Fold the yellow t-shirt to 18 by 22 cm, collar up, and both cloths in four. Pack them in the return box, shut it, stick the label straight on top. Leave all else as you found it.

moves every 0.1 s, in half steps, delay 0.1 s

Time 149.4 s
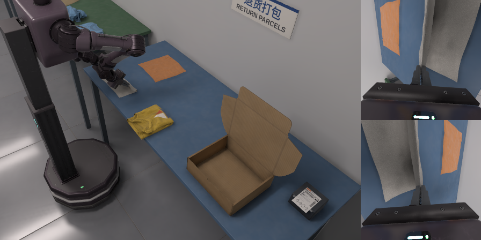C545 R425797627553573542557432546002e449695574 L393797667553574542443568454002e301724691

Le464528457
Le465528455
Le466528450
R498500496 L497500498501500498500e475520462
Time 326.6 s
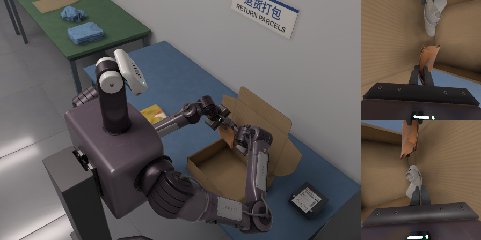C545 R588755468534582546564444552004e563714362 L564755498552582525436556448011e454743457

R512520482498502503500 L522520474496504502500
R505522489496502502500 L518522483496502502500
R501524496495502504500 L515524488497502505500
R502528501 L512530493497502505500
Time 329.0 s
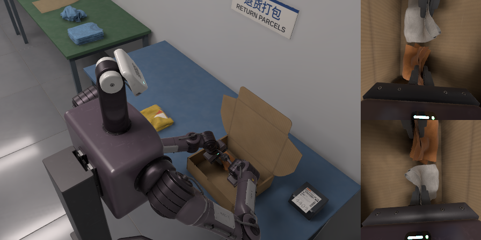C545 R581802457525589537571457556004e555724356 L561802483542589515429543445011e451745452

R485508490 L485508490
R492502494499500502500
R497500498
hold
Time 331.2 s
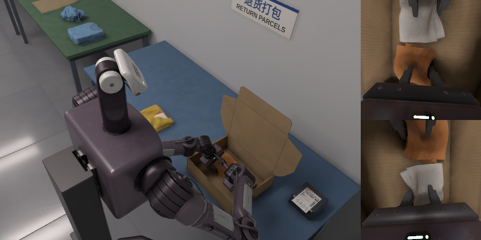C545 R578806455525590537571458556036e554726353 L558806480542590514429542444042e447746450

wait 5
R496496499 L496496499
R493492496 L493490496499500502500
R490486491 L488484492
R486476488499500502500 L485476490499498502500
R485468487498500503500 L482468490498498503500
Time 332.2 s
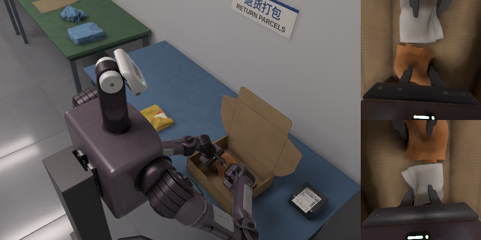C545 R577805454524590537571458556036e554726352 L557804479541590514428542444042e446746449

R485460490498500503500 L482462495498500503500
R487456491498500503500 L481456499498500503500
R490452493498500503500 L482452502498500503500
R489452495498500503500 L484452502498500503500
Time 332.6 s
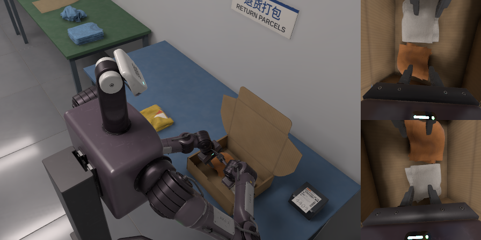C545 R574796451522591535572460556036e555724349 L554796478539591513428539443042e444747449

R491452496496500502500 L484452502
R492452494 L487452501497500501500
R491450496499500502500 L487452501498500503500
R492452494498500503500 L487452501
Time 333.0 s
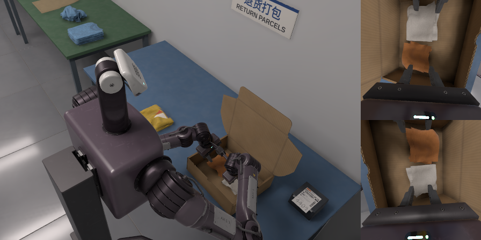C545 R573786450521592534573462557036e556723350 L551786478538592511427537442042e443747447

R493452496e515484517 L489450502499500502500
R494452498499500502500e518480517 L490452500
R494456498e518476517 L493458500497500501500
R494462498499500502500e520472513 L493464500
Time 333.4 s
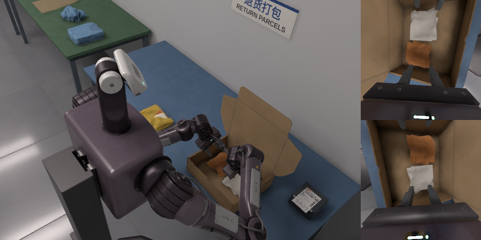C545 R572775449519592533574464557036e559720352 L549775479536593511427535442042e445747447

R495474497e518474512 L494472501499500502500
R497482498e512482511 L496482502
L497490501
R497496501
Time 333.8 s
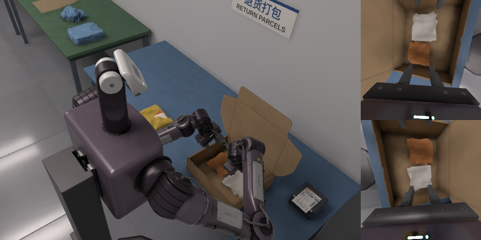C545 R571769449518593532574465558036e563715353 L548769479535593509426534441042e447747446

hold
hold
hold
B498505500
B496512500
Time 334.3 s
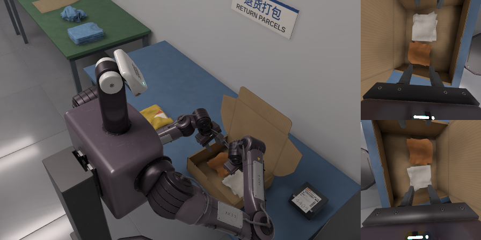C545 R571769449518593532574465558036e563715353 L548769479535593509426534441042e447747446

B493520499
R491496503498500499500 B491528499
B488535499
B486541499
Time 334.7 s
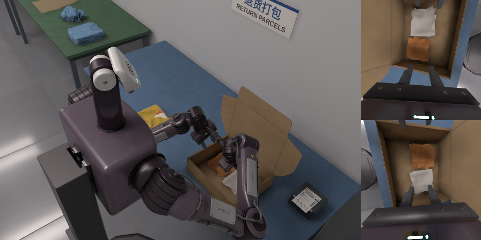C545 R564769453518593532574466557036e556715358 L541769483535593510426534442042e439747451

B484546499
B482551499
B481555499
B480559499
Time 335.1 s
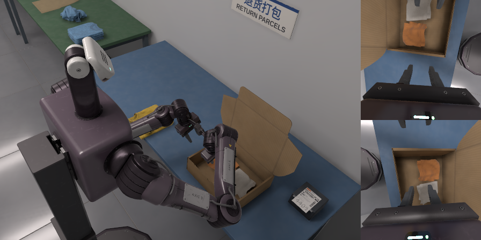C545 R546769464518593532574466557036e537715369 L523769494535593509426534442042e421747462

B479562499
B478564499
B477565498
B477565498
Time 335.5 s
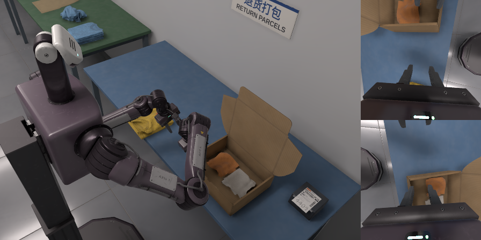C545 R521769479519593532575466557036e512715384 L498769509535593509426534442042e397747477

B478565498
B479563499
B480560499
B481556499
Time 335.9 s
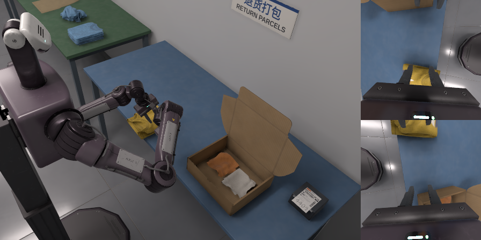C545 R495769494519593532575465557036e486715399 L472769524535593509425534443042e371747494

B482553499
B483548499
B485542499
B488536499
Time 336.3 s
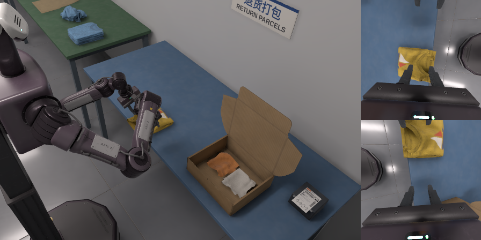C545 R474769507519593531575466556036e465715412 L451769538535593509425534443042e350747507

B490529499
B492522499
B495515500
B498507500
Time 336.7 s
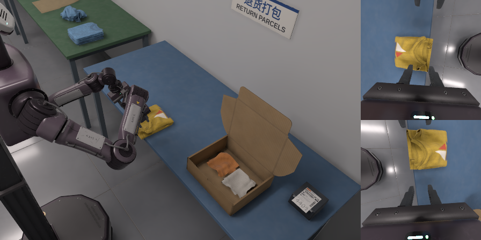C545 R462769515519593531575466556036e452715420 L439769545535593508425534443042e338747514

hold
hold
hold
hold
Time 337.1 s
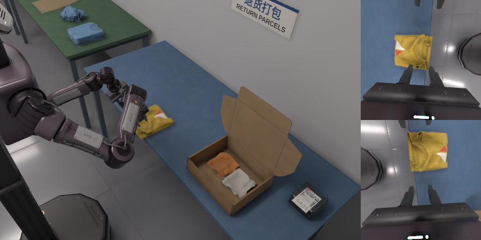C545 R461769515519593532575466556036e451715421 L438769546535593509425534443042e337747516

hold
hold
hold
hold
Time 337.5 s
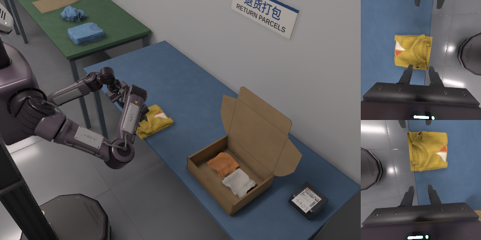C545 R461769515519593532575466556036e451715420 L438769546535593509425534443042e336747515

R497500501500500500534 L498500499500500500528
R493504503503500495500 L494504501503500495500
R489508505506500492500 L491510503506500492500
R484516509511498488500 L485518504509500487500
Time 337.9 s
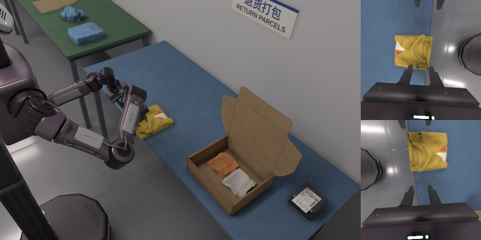C545 R460770516520592533575464556039e450715420 L438769546536593510426535443042e335747516

R479522513516498484500 L482524505513500480500
R477528516519498479500 L482528505516500477500
R476532518521498476500 L482532505518500476500
R478532514520498475500 L484534506518500476500
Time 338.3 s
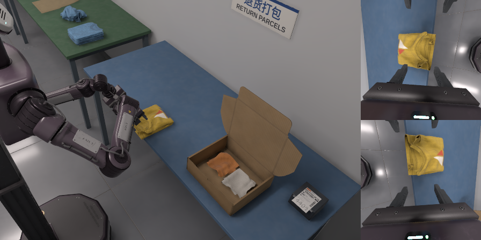C545 R457775519530585542569450552070e447718413 L435774547548586518431550447070e322749519

R481532514518498476500e506484480 L487532505517500475500
R484532513520498477500e514480497 L488532504517502475500
R488532511520498477500 L488534504517500475500
R489534509520496477500 L493534503517500475500
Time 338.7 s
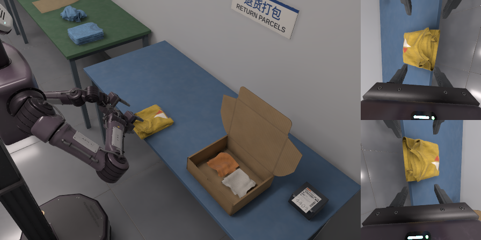C545 R453782522544572554558432545070e448716408 L432782548563572529442568456070e307746529

R491534510521496476500 L496534502518500473500
R493534510522498474500 L498536503520500475500
R493534510522500474500 L499536502520502475500
R496534509522500474500 L500536500520502475500
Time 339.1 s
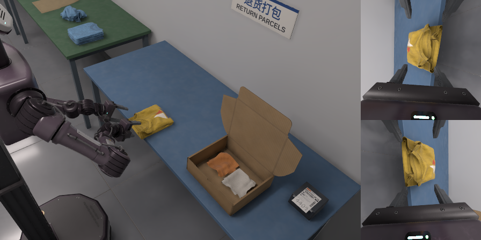C545 R451791524553554565543417534070e447719416 L431790549575554538457584466070e302745531

R496534507522498474500 L500536500520502475500
R496534507521498476500 L500536500520502475500
R496536507521500476500 L500536500518502473500
R497534505520500477500 L500534500518502473500
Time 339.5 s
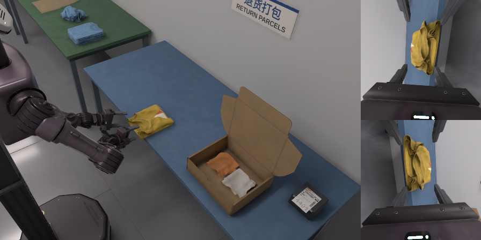C545 R450799526561532573525405520070e438730425 L431799549584532543474594480070e304746528

R496532502516498480500 L501530498517502478500
R497526501512498482500 L499524497513502485500
R498518499509500487500 L498516499508502488500
R498508499506500494500 L498508499506500492500
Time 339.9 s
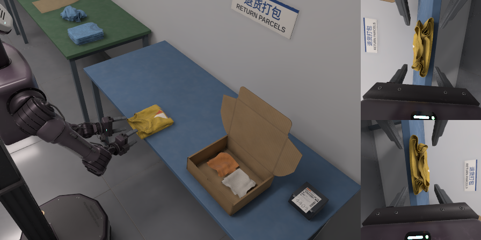C545 R449806527563512577509401508070e424739433 L432806549589513544490599492070e312748522

hold
R501500498
hold
hold
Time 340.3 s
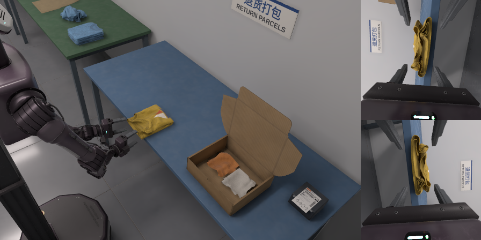C545 R449807527563508577507400505070e420741435 L432807549589508544493600495070e315749521

L498500499
L500500500
R502500501 L502500501
R503502502 L503500502
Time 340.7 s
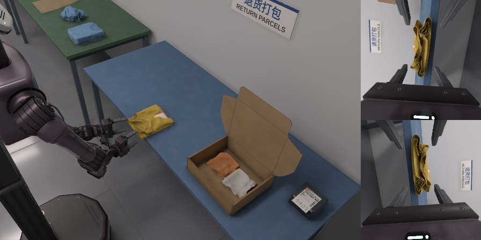C545 R449808527563509577507400505070e420741435 L432808549589508544493600495070e315749521

R507502504 L507502504
R508504506 L510504507
R512504508498502499500 L510506509
R512504508 L512504511
